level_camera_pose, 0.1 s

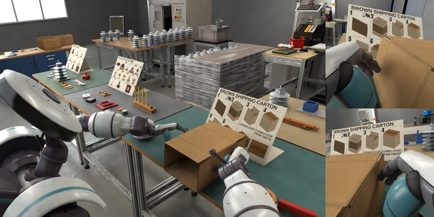R 249 687 944, -22 71 67, 80 -26 53, 96, tips 21 -1 153, 33 116 155, 9 116 154. L 69 723 1162, 63 68 -38, -70 29 -65, 96, tips 21 0 153, 30 -116 155, 6 -117 154. Base. Camera 796, -2 41 91, 100 5 0
R562672486478571567580474553096t500500500i500500500m500500500 L517681540563568462430529435096t500500500i500500500m500500500 B500500500

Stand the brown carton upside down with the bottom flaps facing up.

R562676486487565575576458549097i500501500m500499500 L518678540571564471435545439096t499500500
